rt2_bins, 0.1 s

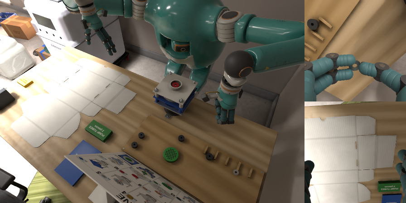R 438 -220 957, 0 0 -100, 0 100 0, 126, tips 0 -75 146, 12 74 147, -12 74 147. L 451 351 851, 0 1 -100, -80 -60 -1, 6, tips 0 14 130, 12 -8 131, -12 -10 131. Base. Camera 882 392 1406, -51 -40 -77, -55 83 -7

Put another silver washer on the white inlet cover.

0 128 128 128 128 128 128 0 128 128 128 128 128 128 128 128 128 118 114 135 128 128 108 255 128 128 128 128 128 128 128 128 128 128 128 128
